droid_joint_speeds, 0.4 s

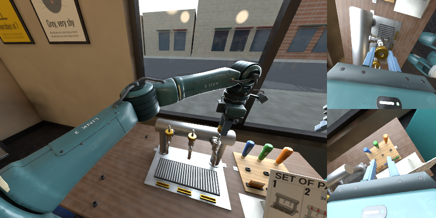R joints 125 72 -107 107 -101 84 54, 498 -404 380, 49 -18 -85, -34 -94 1, 31. L joints 100 -12 -82 52 -87 100 -26, 490 -112 328, 1 0 -100, -100 1 -1, 35. Torso joints 415. Base. Head 15 30. Camera 116 23 607, 83 23 -51, 26 -96 0

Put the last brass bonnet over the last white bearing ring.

[0.00, 0.00, 0.00, 0.00, 0.00, 0.00, 0.00, 0.72, -0.03, 0.00, -0.02, 0.01, -0.01, -0.03, 0.00, 0.78, 0.000, 0.000, 0.000, 0.000, 0.00, 0.00]
